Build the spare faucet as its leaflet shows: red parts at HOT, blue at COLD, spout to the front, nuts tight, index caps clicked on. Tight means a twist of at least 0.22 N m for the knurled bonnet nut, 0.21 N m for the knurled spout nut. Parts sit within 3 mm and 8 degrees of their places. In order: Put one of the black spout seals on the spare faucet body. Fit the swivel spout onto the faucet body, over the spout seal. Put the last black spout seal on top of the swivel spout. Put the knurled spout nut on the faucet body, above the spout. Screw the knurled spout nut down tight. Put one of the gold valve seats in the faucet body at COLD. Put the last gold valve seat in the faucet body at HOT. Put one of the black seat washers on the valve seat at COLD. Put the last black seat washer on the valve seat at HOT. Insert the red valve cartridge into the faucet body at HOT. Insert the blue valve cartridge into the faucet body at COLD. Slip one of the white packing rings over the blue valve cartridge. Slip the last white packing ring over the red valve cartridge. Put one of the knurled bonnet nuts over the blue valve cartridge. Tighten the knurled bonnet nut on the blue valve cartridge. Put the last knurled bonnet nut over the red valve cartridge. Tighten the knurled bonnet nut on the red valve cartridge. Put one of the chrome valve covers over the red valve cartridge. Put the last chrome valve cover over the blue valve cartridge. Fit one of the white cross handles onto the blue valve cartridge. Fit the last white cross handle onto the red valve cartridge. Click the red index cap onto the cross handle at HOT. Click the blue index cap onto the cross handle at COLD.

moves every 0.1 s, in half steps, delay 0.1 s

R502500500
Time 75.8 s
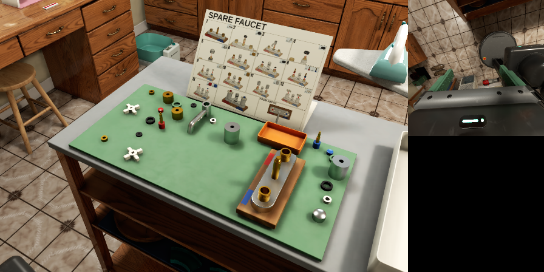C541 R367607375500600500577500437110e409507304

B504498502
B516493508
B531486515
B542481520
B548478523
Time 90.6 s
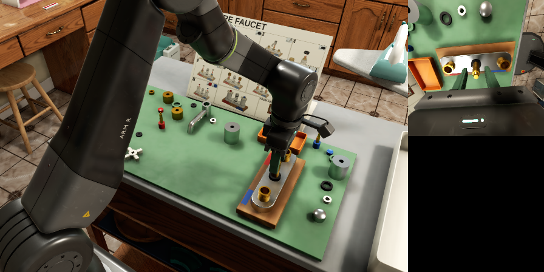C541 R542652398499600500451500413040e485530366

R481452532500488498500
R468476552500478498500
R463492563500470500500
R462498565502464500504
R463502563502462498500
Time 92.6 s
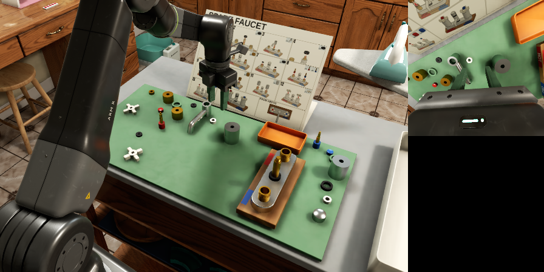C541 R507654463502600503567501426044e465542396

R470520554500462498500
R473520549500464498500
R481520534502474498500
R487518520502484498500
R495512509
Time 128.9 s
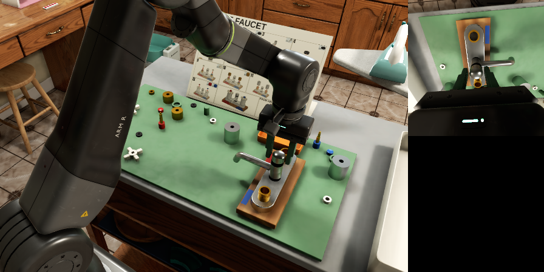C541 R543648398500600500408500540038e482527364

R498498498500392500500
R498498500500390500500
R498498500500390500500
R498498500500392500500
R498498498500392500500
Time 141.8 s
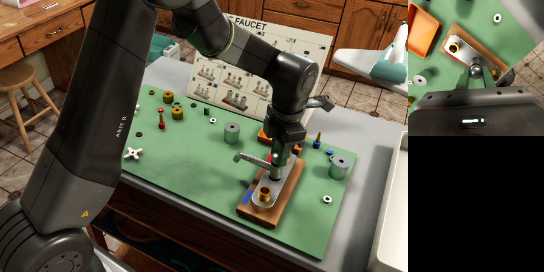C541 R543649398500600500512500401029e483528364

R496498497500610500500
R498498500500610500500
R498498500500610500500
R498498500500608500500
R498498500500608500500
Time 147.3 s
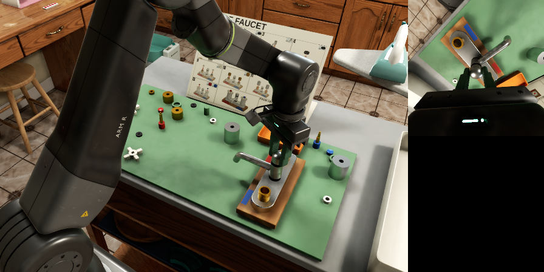C541 R542648398500600500454500589029e483528364

R498500500500508500500
R498500500500544500500
R498500500500582500500
R498500498498600500500
R498500498498602500500
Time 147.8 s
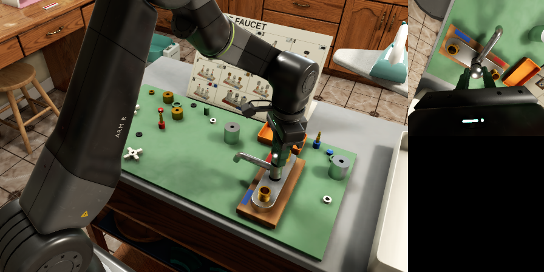C541 R542648398500600500503500600029e483528364

R498500498500604500500
R498500498500604500500
R498500498500604500500
R498500498500604500500
R498500498500604500500
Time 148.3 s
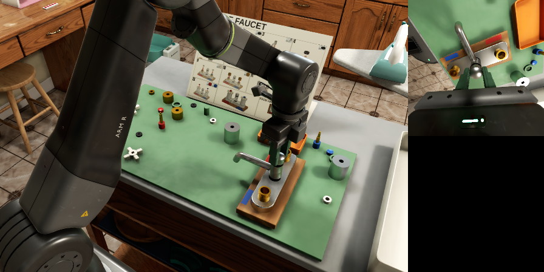C541 R543649398500600500578500562029e483528364

R498500498500604500500
R498500498500604500500
R498500498500604500500
R498500498500604500500
R498500498500604500500
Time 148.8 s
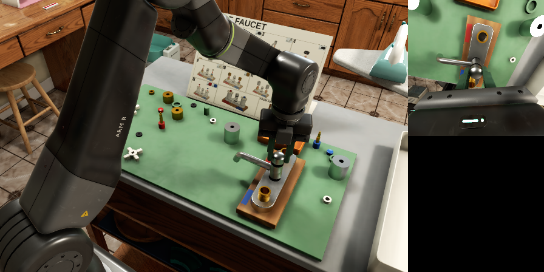C541 R543649398500600500595500470029e483528364

R498500498500604500500
R498500498500604500500
R498500498500604500500
R498500498500602500500
R498500498500602500500
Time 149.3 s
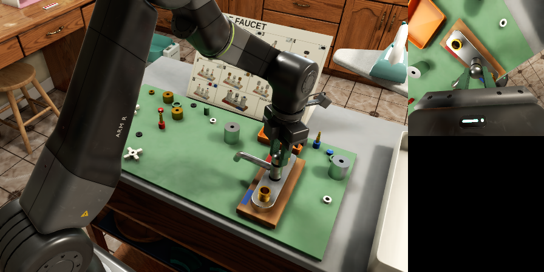C541 R543649398500600500520500402029e483528365

R498500498500604500500
R498500498500604500500
R498500500500604500500
R498500500500604500500
R498500500500604500500
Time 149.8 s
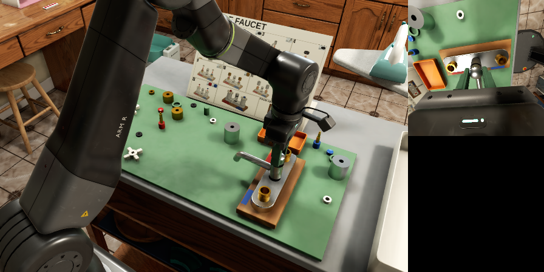C541 R543649398500600500438500422029e483528365

R498500500500604500500
R498500500500604500500
R498500500500604500500
R498498498500600500500
R498498500500570500500
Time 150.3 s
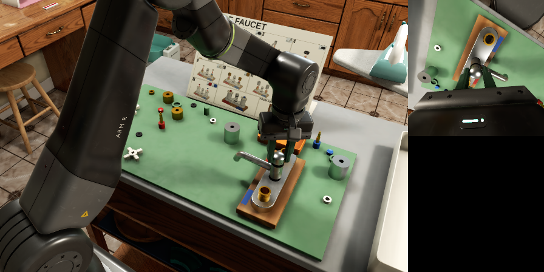C541 R543649398500600500400500506029e483528365

R498498498500534500500
R498498500500516500500
hold
R498498500500504498500
hold
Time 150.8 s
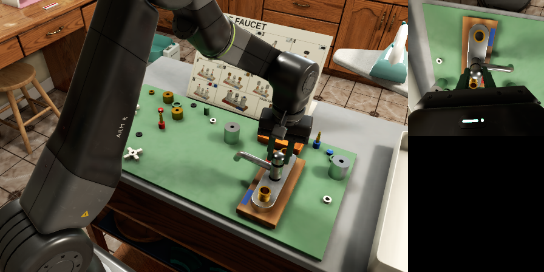C541 R543649398500600500405500531029e483528365

hold
R498498498500502500510
R498498498500502500509
hold
hold
hold
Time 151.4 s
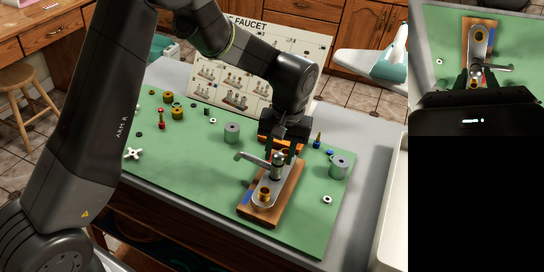C541 R543649398500600500405500532038e483528365

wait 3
R496472499
R490444503500498500500
R462438513500492500500
R430448526500486500500
R408470535500482500500
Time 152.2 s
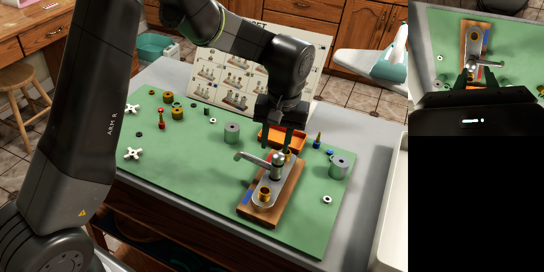C541 R537639400500600500404500528038e477524361

R398490538500478500494
R398504538500476500500
R398510538500476500500
R398514538502478502500
R398518538502478502500
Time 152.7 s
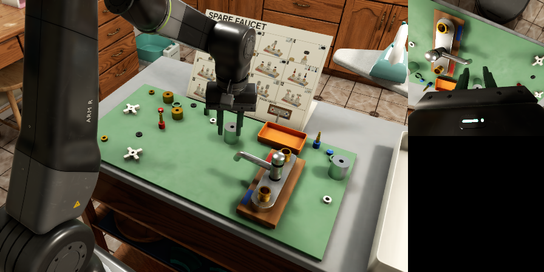C541 R508638412500600500400500506032e460518362

R400520536500476500500
R400522536500476500500
R400526536502476502500
R400526536502476502500
R402528536500478500500
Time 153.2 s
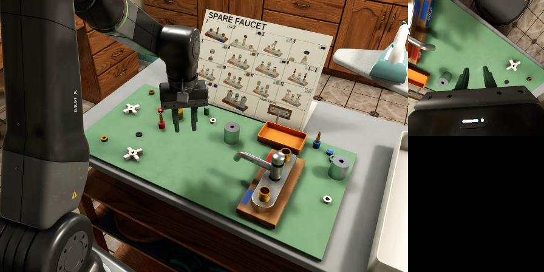C541 R484644422500600500401500486032e451518367

R402530536500478500500
R402530536502476502500
R402532536502476502500
R404532537502478502500
R404534537500478502500
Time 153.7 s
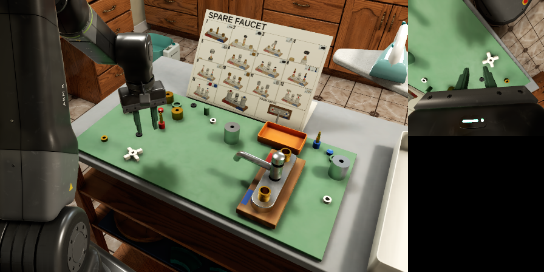C541 R457653432500600500407500465032e440522376

R404536535500476500500
R406538535502476500500
R408538533502476502500
R415540532500478502500
R432536525500484500500
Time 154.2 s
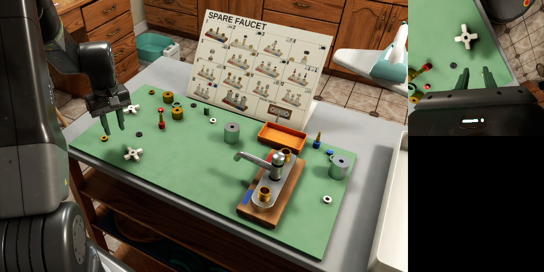C541 R431663442500600500417500445032e426530386

R453530517502490500500
R477520507
R494510501
hold
hold
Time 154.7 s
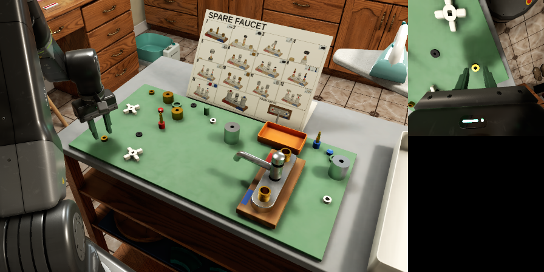C541 R423670446500600500420500440032e419536392

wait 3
R503498496
hold
R503500496
hold
hold
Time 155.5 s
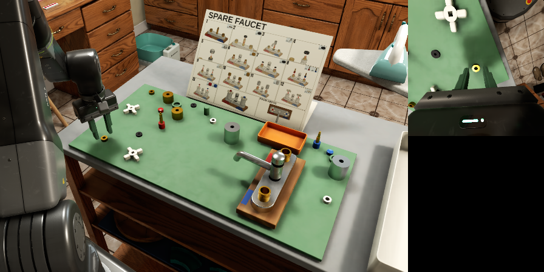C541 R423670446500600500420500440032e419535392

R500500498
R500504498
R500512498
R500516498
R500514498
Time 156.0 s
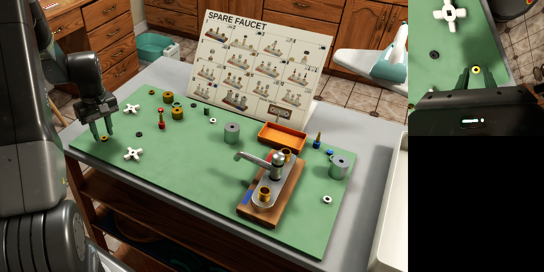C541 R423672446500600500420500440032e419536393

R500508498
hold
hold
R502498498500500500468
hold
hold
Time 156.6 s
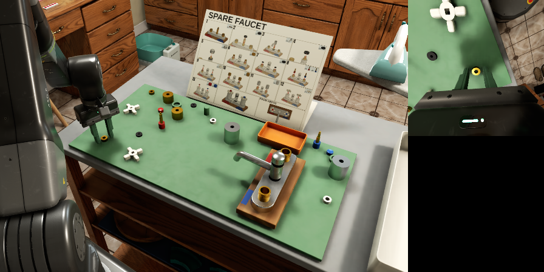C541 R423674446500600500420500440032e419538394

hold
hold
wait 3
R520486485500496502500
R544474472500494500500
R568468459500492500500
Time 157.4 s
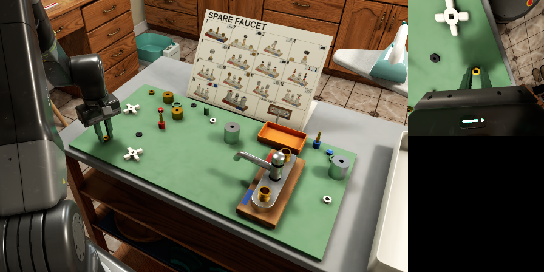C541 R426672444500600500421500438018e420537394

R584470451500490500500
R591472446500490500500
R593474445500490498500
R593474445500490498500
R593476445500490500500
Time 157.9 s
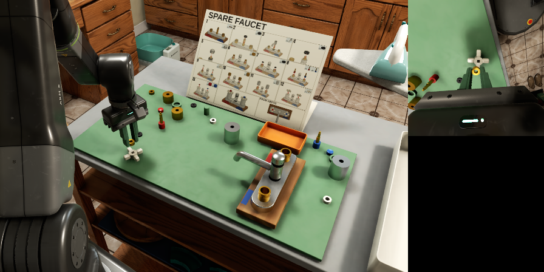C541 R449665431500600500427500431018e433528385

R593478445498490500500
R595480445498490498500
R595478447500490498500
R593480445500492500500
R593480445500492500500
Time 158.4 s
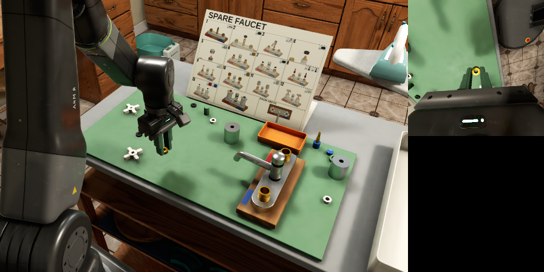C541 R476658415499600500434500425018e450521373

R595482445500490498500
R595482445498490498500
R593482445498490498500
R593484447500490498500
R595484447500490498500
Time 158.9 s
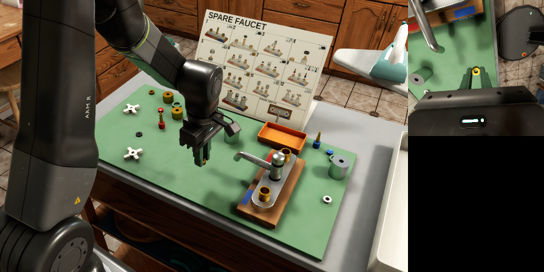C541 R499654401500600501441500419018e460520366

R595486447498490498500
R595488445498490500500
R595490447498490500500
R590492450500490498500
R570500460500492498500
